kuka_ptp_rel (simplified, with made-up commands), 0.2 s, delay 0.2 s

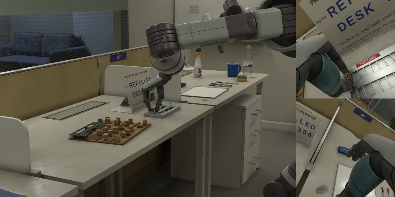R joints 77 55 -34 129 52 -97 51, 647 -249 288, 0 0 -100, 100 0 0, 119, tips 21 -14 152, 30 130 154, 6 130 155. L joints 109 49 -105 114 37 -71 93, 713 189 39, -2 2 -100, -97 -23 1, 5, tips 22 -40 153, 24 -75 155, 9 -56 79. Torso joints 419. Base. Camera -602 2032 555, 58 -79 -20, -81 -59 0

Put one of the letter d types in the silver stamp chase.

L: GRIP(8.6)
L: SET_thumb({thumb_x -0.3, thumb_y 3.3, thumb_z 0.3})
L: SET_index({index_x -0.6, index_y -3.1, index_z 0.3})
